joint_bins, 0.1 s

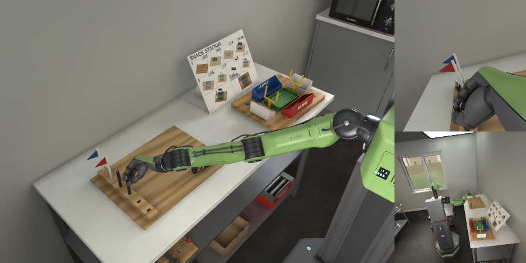R joints 37 49 59 -57 107, 602 -696 971, 74 -21 -64, -28 -96 0, 11, tips 15 33 124, 21 59 126, 4 60 126, -12 62 121. Torso joints 658. Base. Camera 1040 57 1917, -55 -52 -65, -68 73 0

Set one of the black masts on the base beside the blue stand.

128 128 128 128 128 11 128 126 128 128 128 128 128 127 128 128 127 128 128 128 128 128
